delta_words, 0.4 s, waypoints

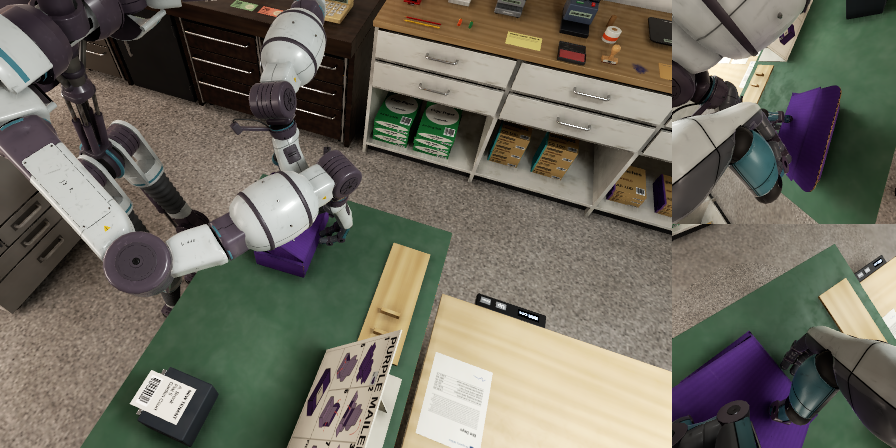R -37 950 678, -66 75 -1, 75 66 1, 60, tips 21 18 153, 30 98 155, 6 98 154. L -100 864 768, -9 93 35, -54 -34 77, 0, tips 29 -54 100, 26 -59 154, 8 -54 93. Base. Camera 1879, 2 81 59, 100 -3 0

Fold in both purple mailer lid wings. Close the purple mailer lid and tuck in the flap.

R left 1 down 1 close 1t500500500i500500500m500500500 L left 66 up 22 near 8 tipaway 3 cw 2 tipleft 4t500499500i500500500m501500500 B500500500
